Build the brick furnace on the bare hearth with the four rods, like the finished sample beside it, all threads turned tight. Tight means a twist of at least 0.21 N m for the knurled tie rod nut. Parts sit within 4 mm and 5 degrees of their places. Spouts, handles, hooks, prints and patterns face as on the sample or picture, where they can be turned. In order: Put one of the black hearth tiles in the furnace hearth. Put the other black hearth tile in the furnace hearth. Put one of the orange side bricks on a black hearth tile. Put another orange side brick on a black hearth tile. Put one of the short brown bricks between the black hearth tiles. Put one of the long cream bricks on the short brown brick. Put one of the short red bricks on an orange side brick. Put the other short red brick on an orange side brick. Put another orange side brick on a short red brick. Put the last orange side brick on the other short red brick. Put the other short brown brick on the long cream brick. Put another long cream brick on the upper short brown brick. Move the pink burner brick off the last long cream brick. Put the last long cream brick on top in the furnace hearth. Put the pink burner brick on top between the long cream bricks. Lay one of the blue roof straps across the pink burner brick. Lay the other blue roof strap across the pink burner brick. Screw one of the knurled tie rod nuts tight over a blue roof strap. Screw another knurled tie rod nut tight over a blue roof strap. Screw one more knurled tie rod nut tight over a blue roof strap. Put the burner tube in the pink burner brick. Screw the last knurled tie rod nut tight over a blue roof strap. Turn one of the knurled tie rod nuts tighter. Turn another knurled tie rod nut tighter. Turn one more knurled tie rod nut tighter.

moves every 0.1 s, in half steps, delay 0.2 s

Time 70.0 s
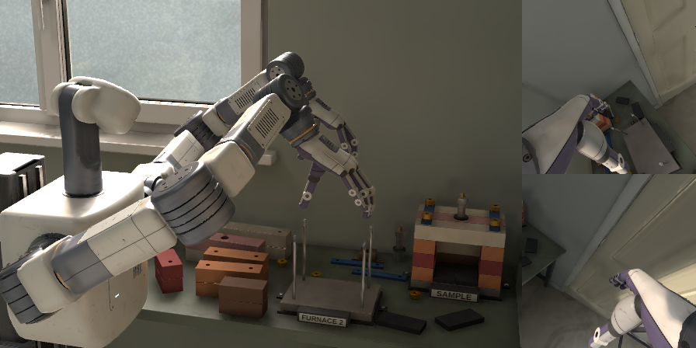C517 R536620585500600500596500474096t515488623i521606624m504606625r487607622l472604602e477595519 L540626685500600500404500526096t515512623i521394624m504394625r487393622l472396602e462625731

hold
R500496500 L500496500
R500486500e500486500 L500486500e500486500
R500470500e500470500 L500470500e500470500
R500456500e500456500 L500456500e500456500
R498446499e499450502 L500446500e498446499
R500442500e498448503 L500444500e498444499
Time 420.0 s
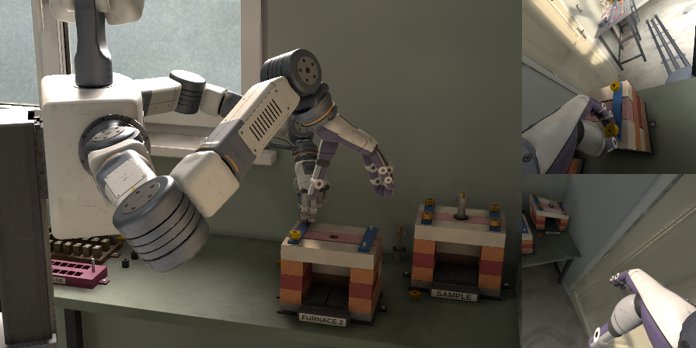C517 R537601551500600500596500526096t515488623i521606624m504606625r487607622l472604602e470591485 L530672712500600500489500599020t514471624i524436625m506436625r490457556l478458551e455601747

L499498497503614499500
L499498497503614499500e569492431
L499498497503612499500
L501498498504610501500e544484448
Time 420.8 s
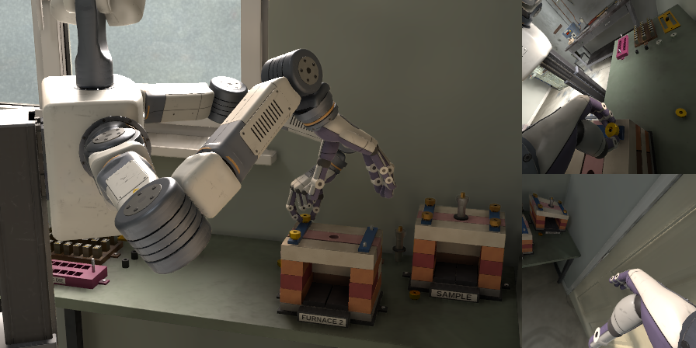C517 R537601551500600500596500526096t515488623i521606624m504606625r487607622l472604602e470591485 L530672712500600499598500520020t515471624i524436625m507437625r490457556l478458551e481601724

hold
hold
hold
L500498500503498499500t500491498i500504499m500503499
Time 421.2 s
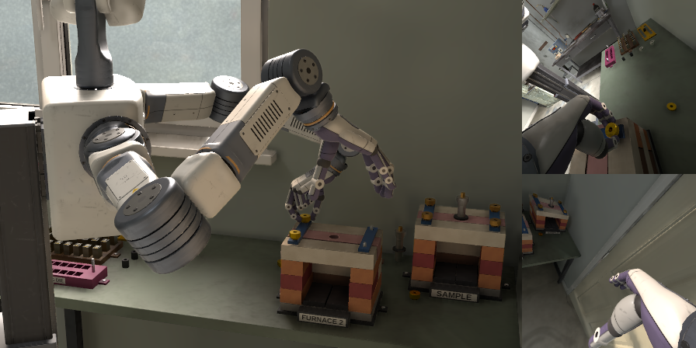C517 R537601551500600500596500526096t515488623i521606624m504606625r487607622l472604602e470591485 L530672712500600499600500506020t515471624i524436625m507436625r490457556l478458551e481600723

L500498500503492499500t500501500i500501500m500501500
L500498500503474499500t500502500i500498500m500498500
L500498500501452498500t500503500i499496500m500496500e492500512
L500500500501422498500
L501500503500398500500i500498500m500498500
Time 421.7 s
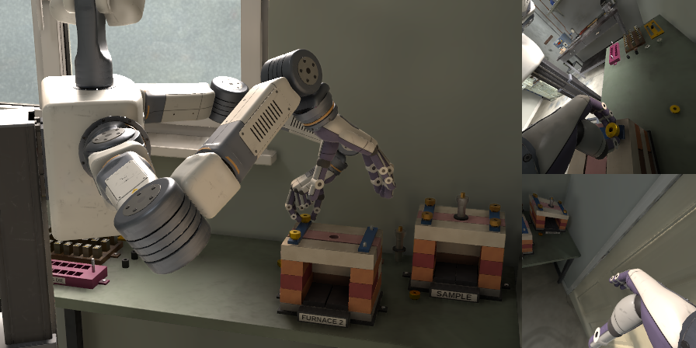C517 R537601551500600500596500526096t515488623i521606624m504606625r487607622l472604602e470591485 L530672712500600499598500517024t515474624i524435625m507435625r490457556l478458551e481601724

L498502503500382500500m500499500r500501502l500501501e444512564
L498500503500380500500r500500503l500500502
L499498502500380500500r500500504l501502505e416492577
L499498502500378500500i500499500r500500503l500501503
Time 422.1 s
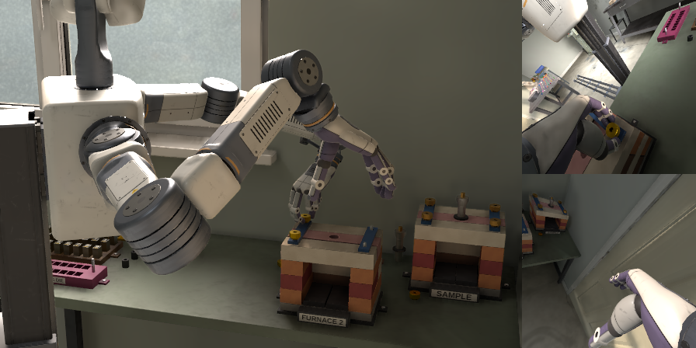C517 R537601551500600500596500526096t515488623i521606624m504606625r487607622l472604602e470591485 L531672712500600500572500569028t515475624i524432625m507432625r490457556l478458551e475603731

L500500500501378498500r500500503l501502505e401484571
L498500499499380497500m500499500r500503504
L498498499499388497500r500502504l501501504e413474548
Re502500501 L499500502499398497500r500502503l500500502
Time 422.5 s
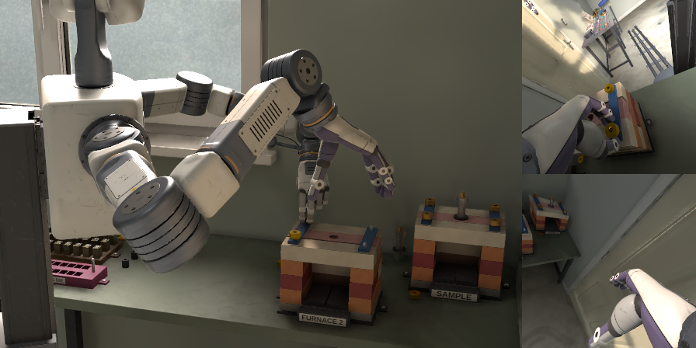C517 R537601551500600500596500526096t515488623i521606624m504606625r487607622l472604602e469591484 L531672712499600501487499599029t515475624i524431625m507432625r490458561l478460556e457601745

Re503502502 L500500500499410497500r500500502e455454521
L499502497498428499500l500500501
L501496498498442499500r500500501
L498500499500446500500
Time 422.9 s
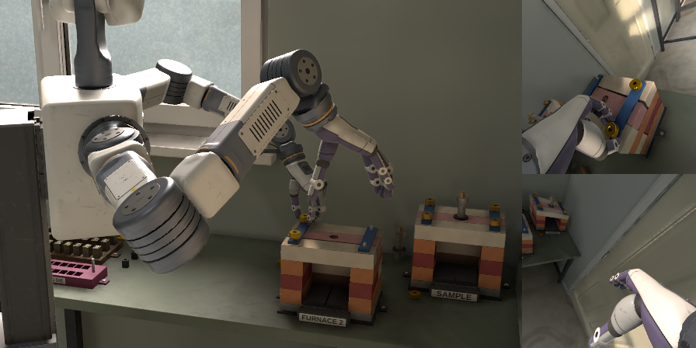C517 R537601551500600500596500526096t515488623i521606624m504606625r487607622l472604602e470591485 L530672712500600500428500569029t515475624i524431625m507431625r490460565l478461559e443595753

L498500499500448500500e498472499
L499500497500446500500e493500503
L500502500500444500500e486526507
L502500501500442500500
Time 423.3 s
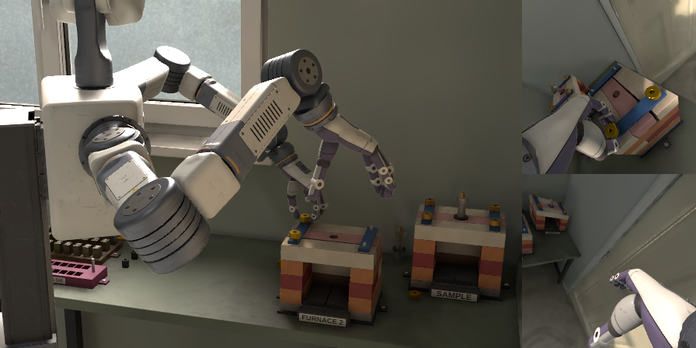C517 R537601551500600500596500526096t515488623i521606624m504606625r487607622l472604602e470591485 L530672712500600500408500539029t515475624i524431625m507431625r490460566l479461560e442587753

L502500501500440500500
L502498501500426500500
L502500501501410498500
L503498499501396498500
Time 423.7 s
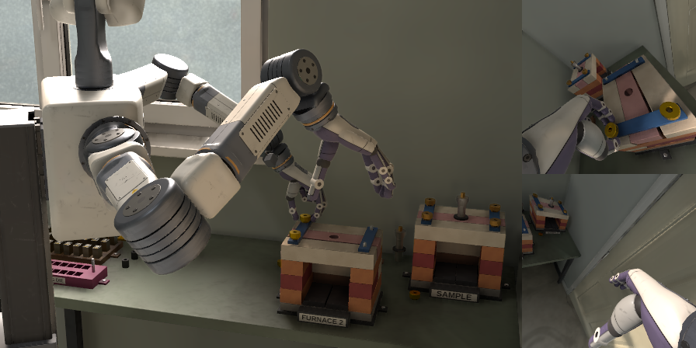C517 R537601551500600500596500526096t515488623i521606624m504606625r487607622l472604602e470591485 L530672712499600500400499499029t515475624i524431625m507431625r490460566l479461560e441592754

L503500499501386498500
L501500498500380500500e588520453
L501502498500380500500
L500500500501380503500e588520438
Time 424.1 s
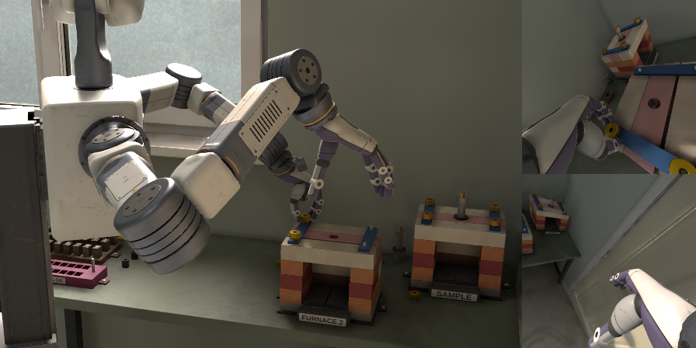C517 R537601551500600500596500526096t515488623i521606624m504606625r487607622l472604602e470591485 L530672712501600500426500433029t515475624i524431625m507431625r490460566l479461560e450597750

L500502500501378503500
L500500500501378503500e569524438
L499502497499378502500e564502439
L499500497499396502500e553480449
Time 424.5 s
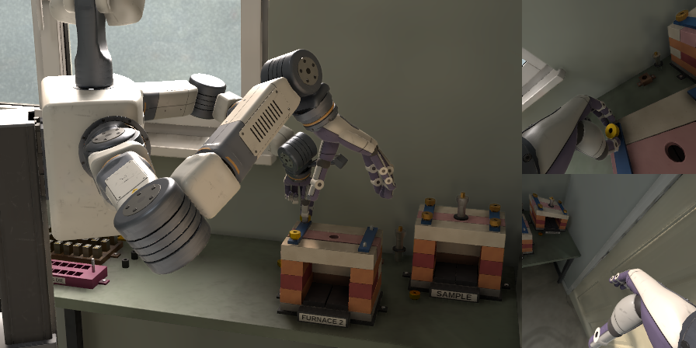C517 R537601551500600500596500526096t515488623i521606624m504606625r487607622l472604602e470591485 L531672712501600500499500400029t515475624i524431625m507431625r490460566l479461560e466602739

L501500498501424503500e538468460
L500502500502456501500e524476475
L500500500500482500500
hold
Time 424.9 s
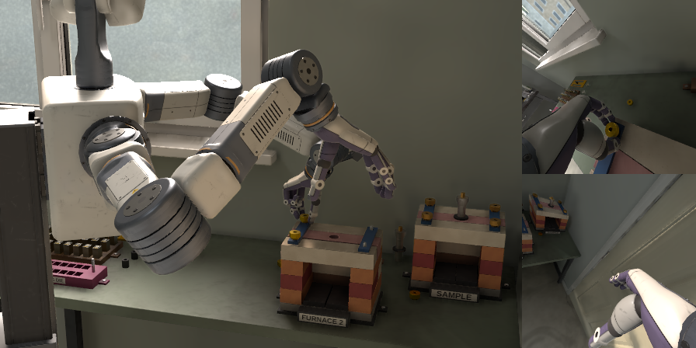C517 R537601551500600500596500526096t515488623i521606624m504606625r487607622l472604602e470591485 L531672712500600500559500419029t515475624i524431625m507431625r490460566l479461560e477600729

hold
L499500502500500500500
hold
L500500500t500495500i500505500m500505500
hold
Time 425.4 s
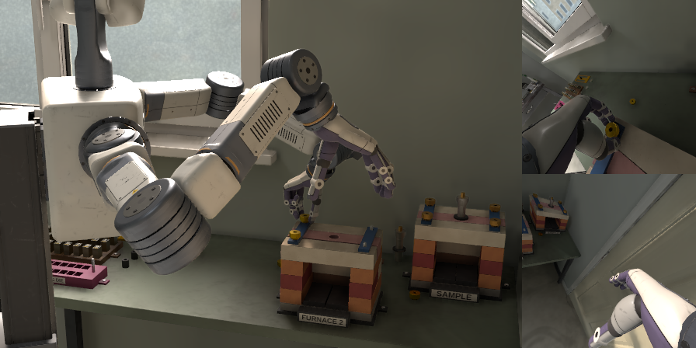C517 R537601551500600500596500526096t515488623i521606624m504606625r487607622l472604602e470591485 L530672712500600500563500422029t515475624i524431625m507431625r490460566l479461560e478598728

L500500500500502500500i500506500m500505500
Lt499501500i500501500
L500500500500506500500t500494499i499504499m500503499l500500499
L500500500500518500500t501486496i499506498m499505498r500500497l501500497
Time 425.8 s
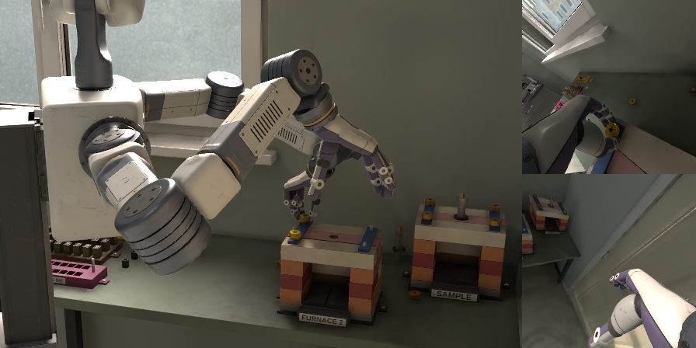C517 R537601551500600500596500526096t515488623i521606624m504606625r487607622l472604602e470591485 L530672712500600500562500422023t516473625i524435626m507435626r490460566l479461560e478598728

L501500498500536500500t501481494i499509497m499507496
L500500500500566500500m499507497r500500497e480474523
L500500500500594500500i499509497m500508497r500500497l501500497
L499500502500610500500t501484495
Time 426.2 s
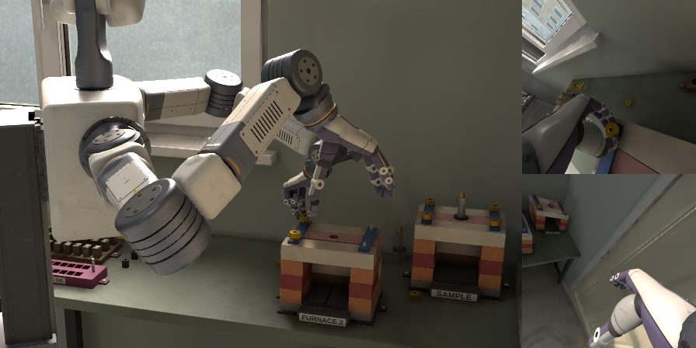C517 R537601551500600500596500526096t515488623i521606624m504606625r487607622l472604602e470591485 L530672712500600500548500412020t516470624i524436625m506436625r490460563l479461557e477598729

L499500502500612500500r500500497e444468552
Re502504501 L500500500500612500500r500500497l500500498
L502500501500612500500
L500500500500612500500
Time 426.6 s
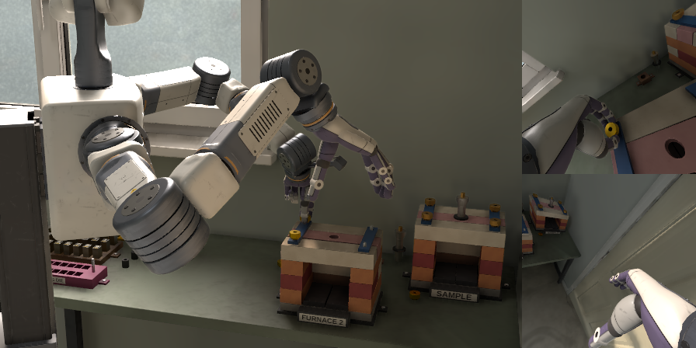C517 R537601551500600500596500526096t515488623i521606624m504606625r487607622l472604602e470591485 L530672712500600500476500403019t516471624i524436625m506436625r490460560l479461554e469592737

L500500500498612499500i498508498r500499498l500499498e416490552
L501500498498610499500e417498546
L501500498500608500500
L501500498500596500500t500483495r499499499l500499499
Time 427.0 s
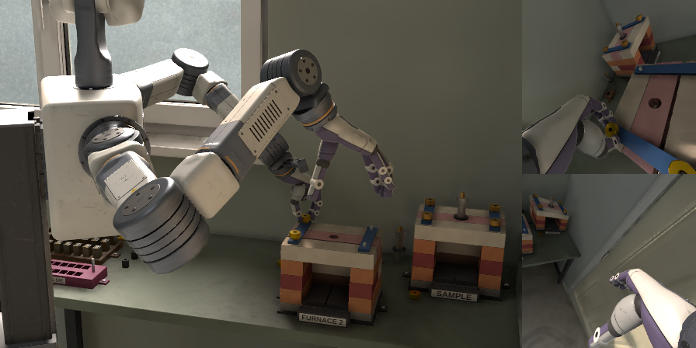C517 R537601551500600500596500526096t515488623i521606624m504606625r487607622l472604602e470591485 L530672712500600500415500447020t516471624i524436625m506436625r491460558l479460552e454588747

L499500497498582499500
L499500497497572501500
L499500497500564500500r500498499l500499500
L501500498500554500500e509482494
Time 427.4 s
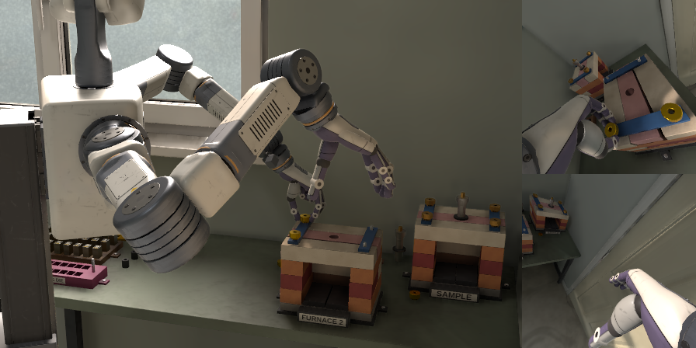C517 R537601551500600500596500526096t515488623i521606624m504606625r487607622l472604602e470591485 L530672712500600500400500508020t515471624i524436625m506436625r490459556l478459551e444586752

L501500498500548500500e499510502
L501500498500546500500e489542510
L500500500500550500500
L500500500500558500500
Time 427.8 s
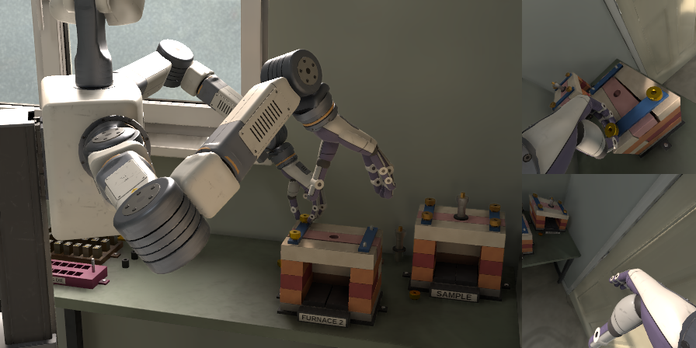C517 R537601551500600500596500526096t515488623i521606624m504606625r487607622l472604602e470591485 L530672712500600500410499543020t515471624i524437625m506436625r490457556l478458551e444583752

L501500498498568499500
L501500498498574499500
L501500498500588500500e548534479
L501500498500602500500
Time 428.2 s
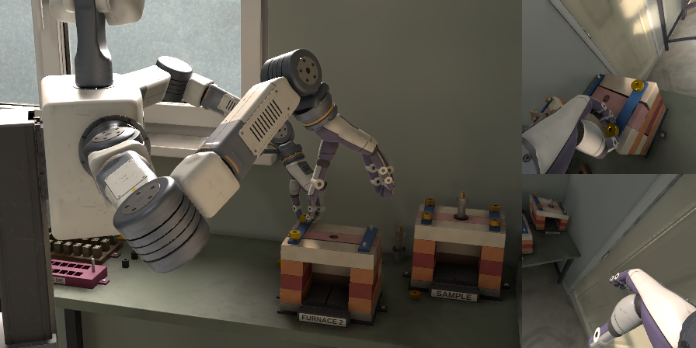C517 R537601551500600500596500526096t515488623i521606624m504606625r487607622l472604602e470591485 L530672712500600500434500575020t515471624i524437625m506436625r490457556l478458551e443593753

L501500498500610500500
L501500498500612500500e589520444
L501500498500614500500
L501498498500612500500e590504428
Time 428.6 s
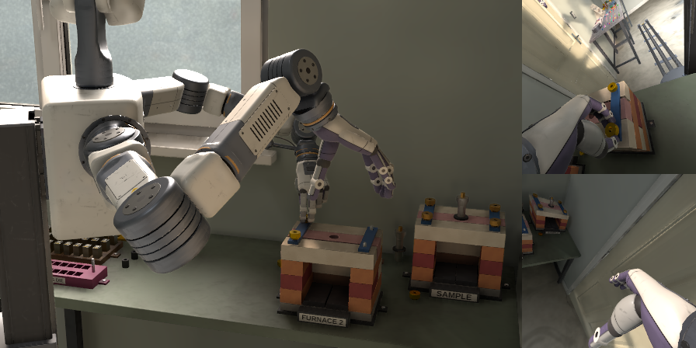C517 R537601551500600500596500526096t515488623i521606624m504606625r487607622l472604602e470591485 L530672712500600500497500600020t515471624i524436625m506436625r490457556l478458551e455600747

L499498497502612501500
L499498497503614499500e568494430
L498500499503614499500
L500498500503612499500e544484448
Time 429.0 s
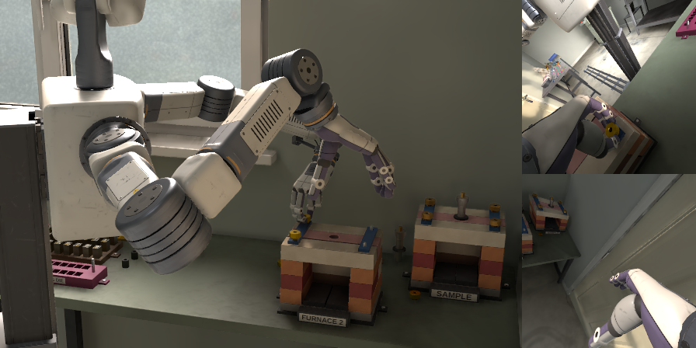C517 R537601551500600500596500526096t515488623i521606624m504606625r487607622l472604602e470591485 L530672712500600498568501574020t516471624i524437625m506437625r490457556l478458551e472602734

L500498500504590501500
L500498500504562501500
L500498500503532499500
hold
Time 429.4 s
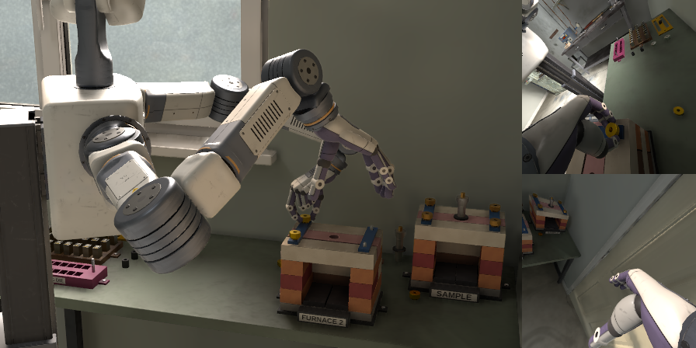C517 R537601551500600500596500526096t515488623i521606624m504606625r487607622l472604602e470591485 L530672712500600499598500520020t516471624i524436625m506437625r490457556l478458551e481600724

L500498500503504499500
hold
hold
L500498500501498498500t499490498i499505499m500503499
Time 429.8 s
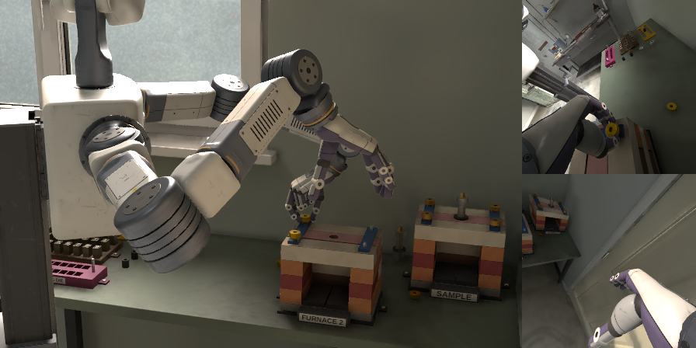C517 R537601551500600500596500526096t515488623i521606624m504606625r487607622l472604602e470591485 L530673712500600499600501506020t516471624i524436625m506437625r490457556l478458551e481600723

L500498500501492498500t500499500i500501500m500501500
L500498500503474499500t500502500i500498500m500498500
L500500500503452499500t500504500i500496500m500496500
L500500500501422498500e480508527
L501500503501398498500
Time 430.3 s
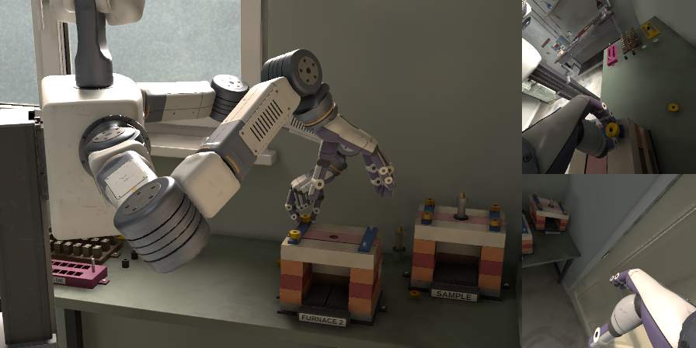C517 R537601551500600500596500526096t515488623i521606624m504606625r487607622l472604602e470591485 L530672712500600499599500513023t516473625i524435626m506436625r490457556l478458551e481600723

L499500504500384500500e449500560
L498500503500380500500i500499500m500499500r500501502l500501501
L498500503500380500500t499499500r500502506l500500503
L499500502498378499500r500501505l500501504e402496580
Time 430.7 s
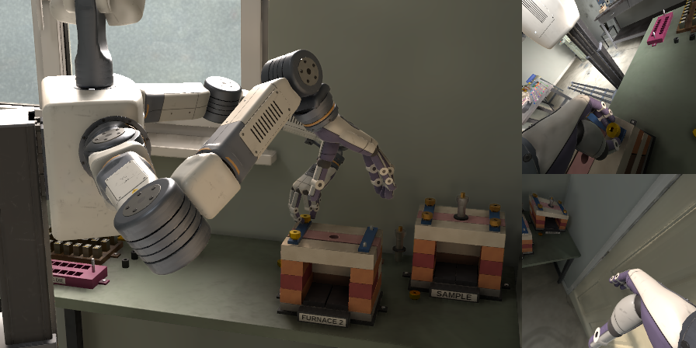C517 R537601551500600500596500526096t515488623i521606624m504606625r487607622l472604602e470591485 L531672712500600500572500569029t516476625i524432626m506432625r490457556l478458551e475602731

L500500500499378497500r500501503l501502506
L500498500501380498500r500500502e402478562
L498498499499388497500r500500502l500500502
L500500500499396497500r500500502l500500502e432462534
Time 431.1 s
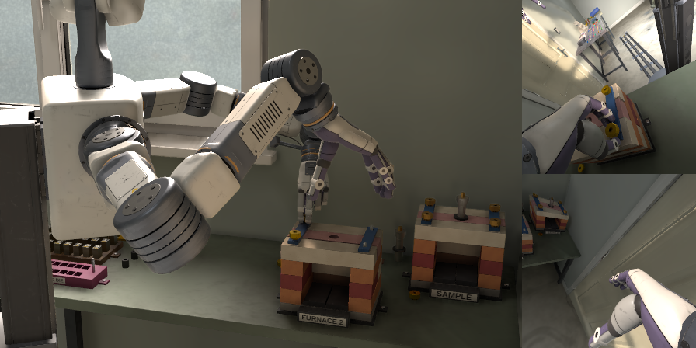C517 R537601551500600500596500526096t515488623i521606624m504606625r487607622l472604602e470591485 L531673712500600500508500600029t515475625i524431626m506432625r490459561l478459554e457601746

L500500500499412497500r500500502
L499500497498432499500r500500502e478448507
L498500499498446499500r500500502
L500498500500450500500
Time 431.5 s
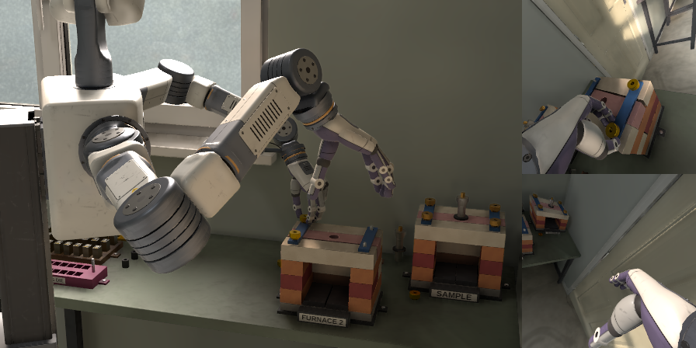C517 R537601551500600500596500526096t515488623i521606624m504606625r487607622l472604602e470591485 L531672712500600501433499574029t515475625i524431626m506432625r490459563l478460559e444594753

L500500500500450500500r500501501e503462495
L499500497500450500500e498484499
L498500499500448500500e492516504
L500500500500448500500e487536508
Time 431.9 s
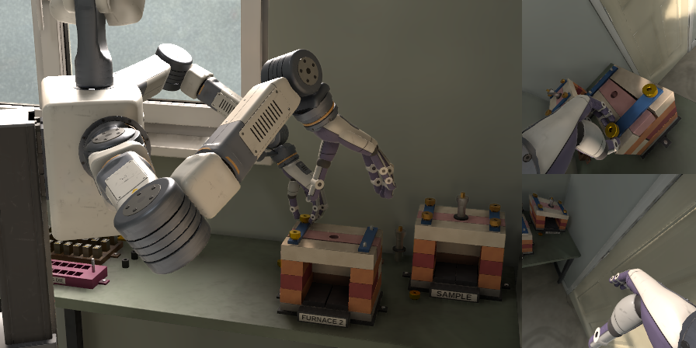C517 R537601551500600500596500526096t515488623i521606624m504606625r487607622l472604602e470591485 L530672712500600500411500545029t515475625i524431626m506432625r490459565l478461559e443585752

L502500501500446500500
L501500503500442500500
L502500501500424500500
L503500499501406498500
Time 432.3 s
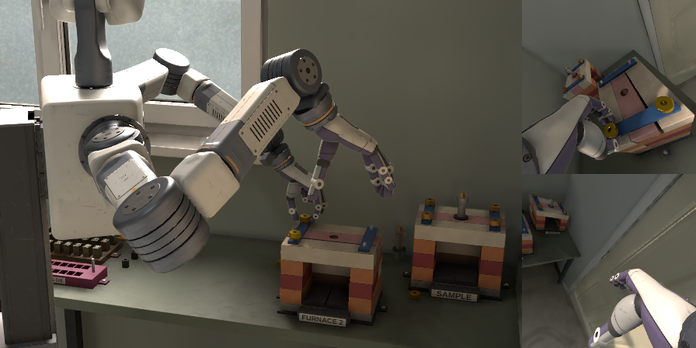C517 R537601551500600500596500526096t515488623i521606624m504606625r487607622l472604602e470591485 L530672712500600500401500511029t515475625i524431626m506432625r490460566l478461559e441589753

L503498499501392498500e564520472
L503498499500384500500
L503500499500380500500e591514449
L501502498502380501500
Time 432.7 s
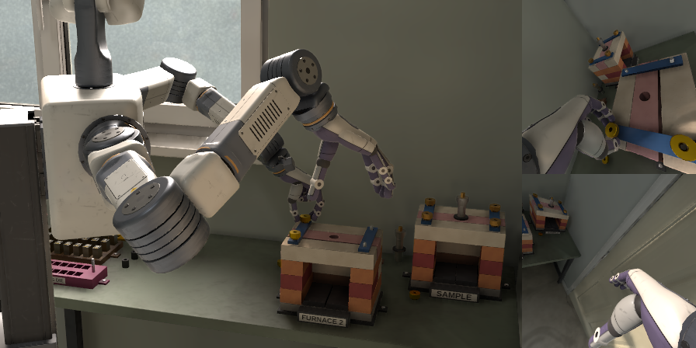C517 R537601551500600500596500526096t515488623i521606624m504606625r487607622l472604602e470591485 L530672712500600500412500453029t515475625i524431626m506432625r490460566l478461559e448594751

L500502500501378503500
L498500499501378503500e574528438
L498500499501380503500
L499502497501380503500e558516440
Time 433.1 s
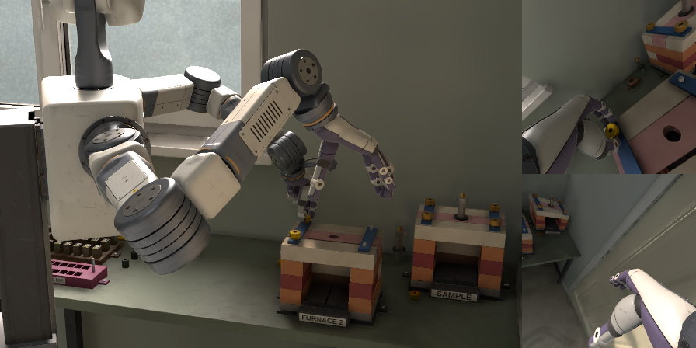C517 R537601551500600500596500526096t515488623i521606624m504606625r487607622l472604602e470591485 L531672712501600500475500403029t515475625i524431626m506432625r490460566l478461559e465599741

L499504497499404502500e545492453
L501500498500434500500e531470468
L500500500500464500500
hold
